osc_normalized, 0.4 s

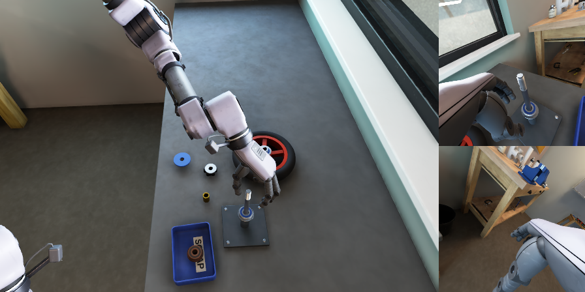R 619 68 81, 0 0 -100, 100 0 0, 96, tips 15 -12 123, 26 105 124, 5 106 125, -16 106 122, -40 102 103. L 476 535 103, 22 -22 -95, -70 -71 0, 50, tips 15 -14 124, 23 -79 126, 5 -79 125, -11 -40 66, -27 -37 59. Base. Camera 789 349 735, -60 20 -77, 34 94 -1

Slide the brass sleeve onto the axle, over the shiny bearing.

[0.000, 0.000, 0.000, 0.000, 0.000, 0.000, -1.00, 0.000, 0.000, 0.000, 0.000, 0.000, 0.000, 0.000, 0.000, 0.000, 0.000, 0.000, 0.000, 0.000, 0.000, 0.000, -0.304, -0.240, -0.092, 0.006, 0.006, 0.000, 0.18, 0.001, -0.038, 0.000, -0.001, 0.038, 0.000, 0.000, 0.035, 0.000, 0.000, 0.000, 0.000, 0.000, 0.000, 0.000, 0.000, 0.000, 0.000]
